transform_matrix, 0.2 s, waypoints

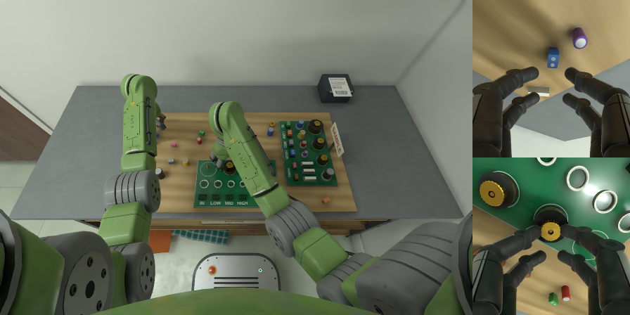R 472 35 57, 6 4 -100, -58 81 0, 20, tips 18 -18 147, 18 18 146, -18 15 146, -18 -15 146. L 628 339 62, 23 25 -94, -74 67 0, 30, tips 18 23 147, 18 -23 146, -18 -23 147, -18 23 146. Base. Head 0 60. Camera 100 1 731, 50 0 -87, 0 -100 0
right matrix: -0.810 -0.584 0.055 0.472 -0.582 0.812 0.040 0.035 -0.068 0.000 -0.998 0.057; gripper: 0.020; thumb: 0.018 -0.018 0.147; index: 0.018 0.018 0.146; middle: -0.018 0.015 0.146; ring: -0.018 -0.015 0.146
left matrix: -0.634 -0.738 0.230 0.628 -0.693 0.675 0.252 0.339 -0.342 0.001 -0.940 0.062; gripper: 0.030; thumb: 0.018 0.023 0.147; index: 0.018 -0.023 0.146; middle: -0.018 -0.023 0.147; ring: -0.018 0.023 0.146
base: 0.000 0.000 0.000
head: 0.002 1.049

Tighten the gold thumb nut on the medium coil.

right matrix: -0.987 -0.148 0.067 0.474 -0.148 0.989 0.009 0.027 -0.067 -0.001 -0.998 0.055; gripper: 0.004; thumb: 0.018 -0.010 0.145; index: 0.018 0.010 0.144; middle: -0.018 0.009 0.144; ring: -0.018 -0.007 0.144
left matrix: -0.634 -0.738 0.230 0.628 -0.694 0.675 0.252 0.340 -0.342 0.000 -0.940 0.062; index: 0.018 -0.023 0.147
